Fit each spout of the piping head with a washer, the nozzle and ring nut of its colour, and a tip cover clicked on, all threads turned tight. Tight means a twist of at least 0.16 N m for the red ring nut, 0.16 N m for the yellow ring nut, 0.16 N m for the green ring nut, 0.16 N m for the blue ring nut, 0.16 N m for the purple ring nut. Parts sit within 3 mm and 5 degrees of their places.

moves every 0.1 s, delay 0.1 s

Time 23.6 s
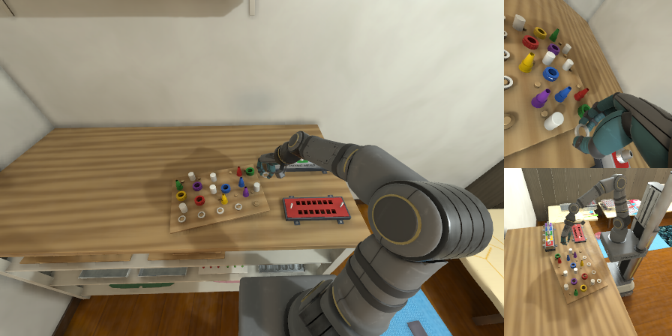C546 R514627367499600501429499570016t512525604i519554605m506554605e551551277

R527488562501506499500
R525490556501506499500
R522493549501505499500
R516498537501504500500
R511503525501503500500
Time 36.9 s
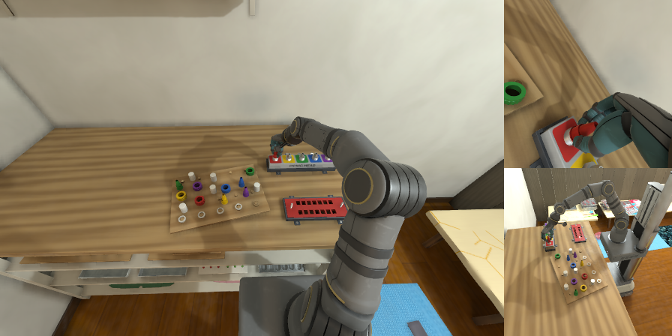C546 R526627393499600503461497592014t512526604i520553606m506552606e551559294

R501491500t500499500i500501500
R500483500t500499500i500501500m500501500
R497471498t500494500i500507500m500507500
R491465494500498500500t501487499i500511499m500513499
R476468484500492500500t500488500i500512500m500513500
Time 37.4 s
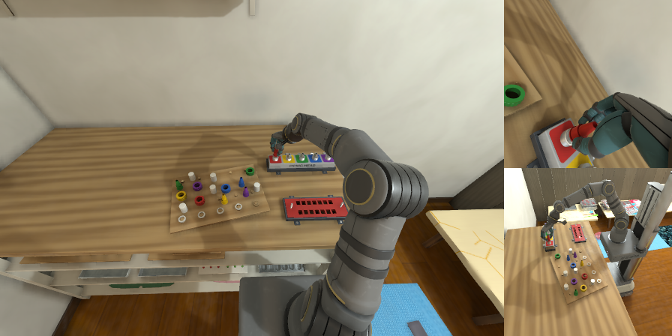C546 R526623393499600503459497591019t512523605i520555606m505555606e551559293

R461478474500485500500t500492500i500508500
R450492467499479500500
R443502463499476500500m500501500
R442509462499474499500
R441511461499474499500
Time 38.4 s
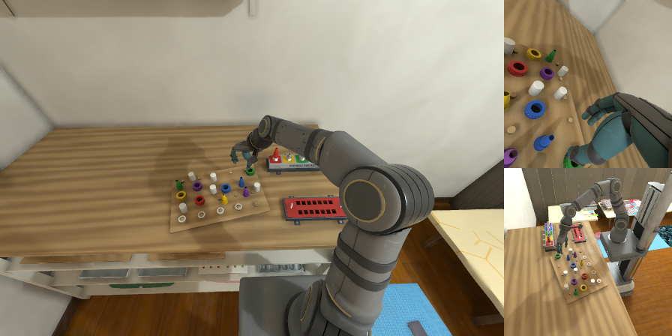C546 R489620369499600501419499559043t512511605i520567606m506567605e546554287

R441513461500475500500
R442512462500475500500
R445512463500475500500
R450510467499478500500
R458509471499481500500
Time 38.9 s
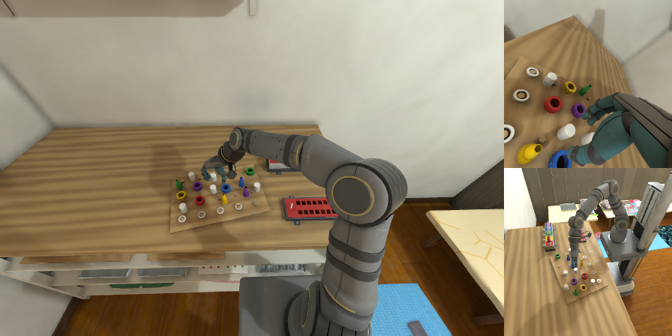C546 R466625355500600501404499529043t512511605i520567606m506567605e542557293

R468506478499486500500
R477504484500490500500
R487502491500494500500
R494501496
hold
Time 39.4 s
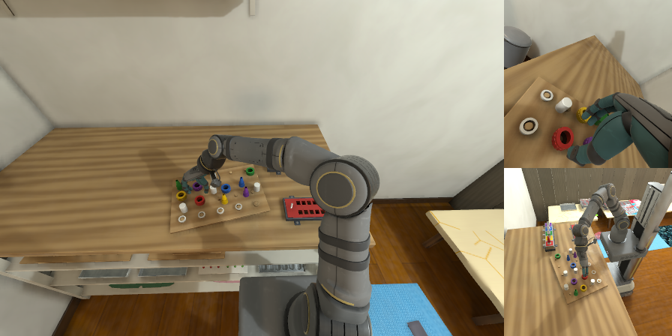C546 R454628346500600500400500510043t512511605i520567606m506567605e538560298

hold
hold
R501508500
R501518500
R501528500
R501532501
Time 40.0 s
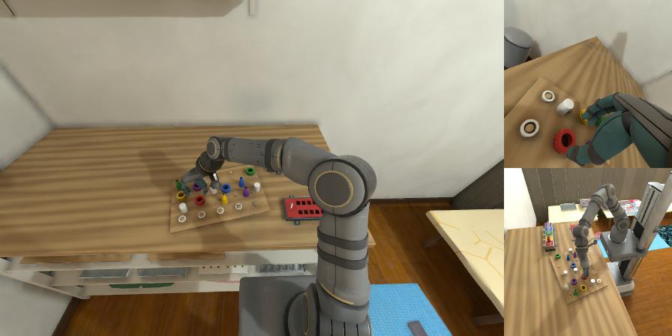C546 R453630346500600500400500509043t512511605i520567606m506567605e538561299

R501528500
R501522500
R501513500
R501507500
hold
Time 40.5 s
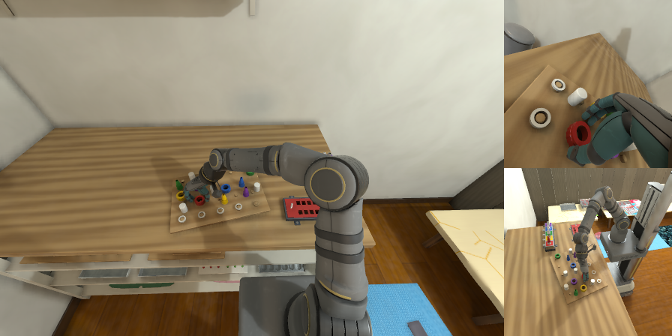C546 R453640346500600500400500509043t512511605i520567606m506567605e537564302

Rt500503500i500497500m500497500
Rt500505500i500494500m500495500
Rt500505500m500495500
Rt500505500i500493500m500495500
Rt500504500i500493500m500495500
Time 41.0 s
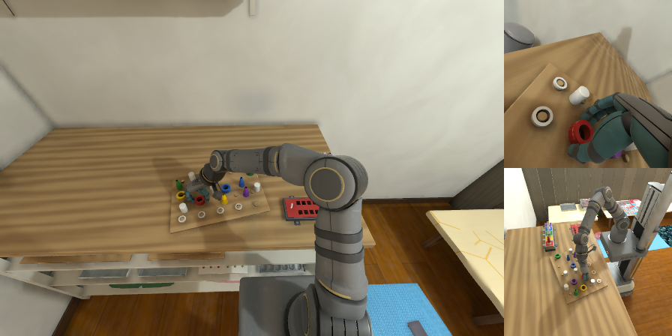C546 R453640346500600500400500509035t512515605i520562606m506563605e537564302

Rt500504500i500493500m500495500
Rt500499500i500498500m500494500
Rt501506499i499496499m500498499
Rt502516496i499492497m500495497
Rt502524493i498489496m499492496
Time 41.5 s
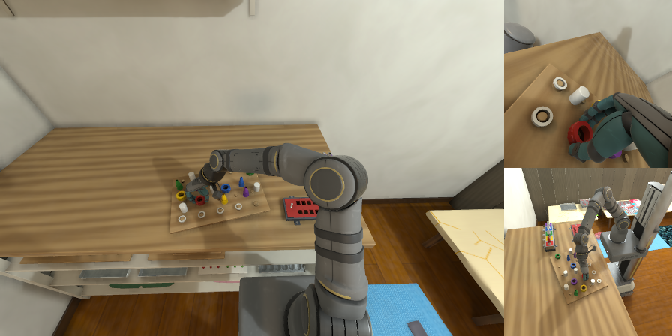C546 R453640346500600500400500509029t512515605i520557606m506558606e537564302

Rt502519495i499491497m500493497
Rt501519496i498490498m500492498
hold
Ri498489497
hold
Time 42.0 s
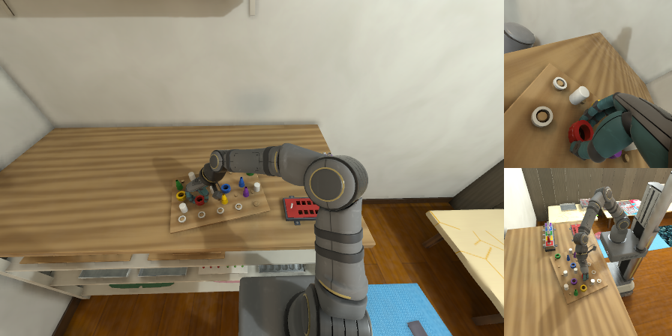C546 R453640346500600500400500509027t512518604i520557606m506558605e537564302

hold
R501491500
R502483501t503519495
R509473506
R518467512t503520494
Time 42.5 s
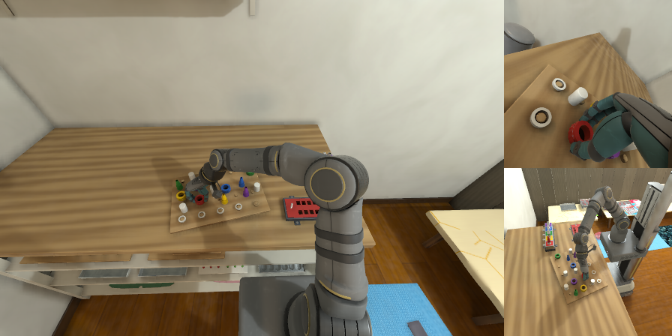C546 R453638346500600500400500509027t512518605i520556606m506558605e538563301

R533467522t503521494m499491497
R546469530i498489497
R557474537500499500500i498488497
R561477540
R563479541t502522493i498487496m500490496
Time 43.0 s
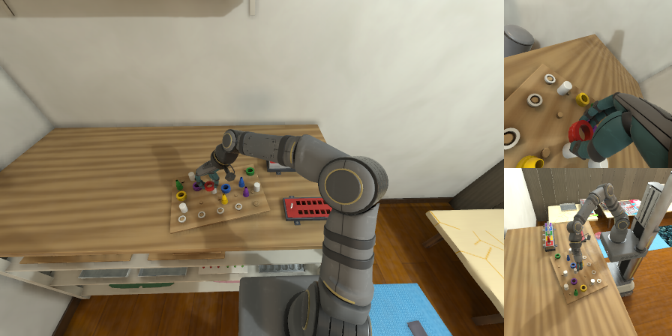C546 R465627354500600500400500509026t513518604i520557606m505558605e543561299

R564480541500499500500t502523493i498486496
R564481541t502524493m500489496
R564481541500499500500t502524492
R564481542
R564481541499499500500
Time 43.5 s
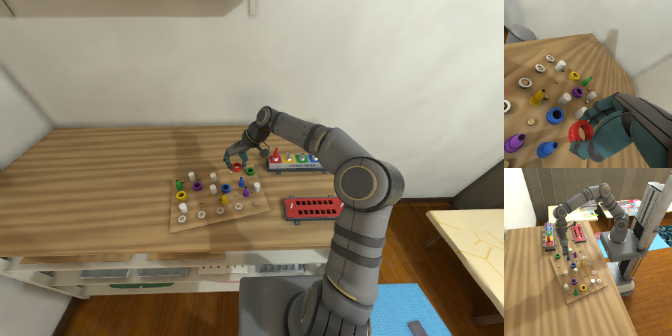C546 R489619369500600500400500507026t513518604i520557606m505558605e552564301

R564481542
R563483541
R562489540500502499500
R558497538500504499500
R546512529500503499500
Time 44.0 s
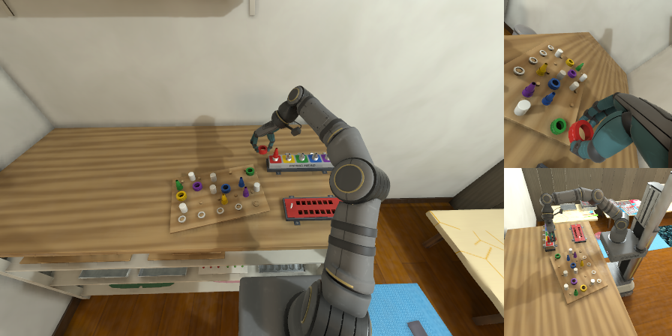C546 R513612385499600499400499507026t513519604i520557606m505558605e554575310

R531525519500499499500
R516529510501497500500
R507526504501496500500
R503517501
hold
